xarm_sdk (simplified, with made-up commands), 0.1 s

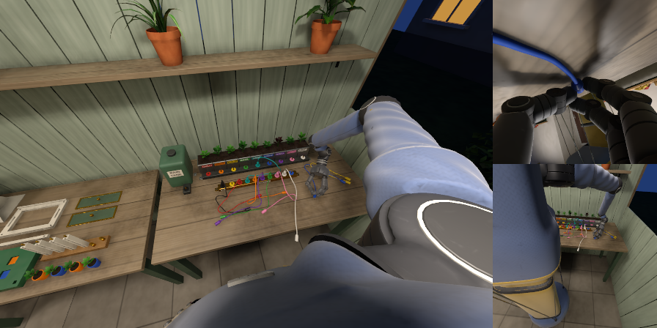R 453 -630 863, -60 56 -57, -80 -49 35, 0, tips 0 -8 172, 15 19 178, -15 2 172. Base. Camera 129 -41 1736, 61 -26 -75, -40 -92 0
arm.set_servo_cartesian([452.7, -629.6, 863.5, 148.2, 47.9, -83.2])
arm.set_gripper_position(0)
arm.move_thumb(0.0, -8.3, 172.0)
arm.move_index(15.2, 18.7, 178.3)
arm.move_middle(-15.2, 1.9, 172.1)
base.move(0.0, 0.0, 0.0)

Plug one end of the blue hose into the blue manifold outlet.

arm.set_servo_cartesian([453.2, -630.0, 874.1, 148.8, 47.9, -82.6])
arm.move_thumb(0.0, 8.7, 164.0)
arm.move_index(15.2, -6.3, 168.3)
arm.move_middle(-15.2, -5.1, 170.0)
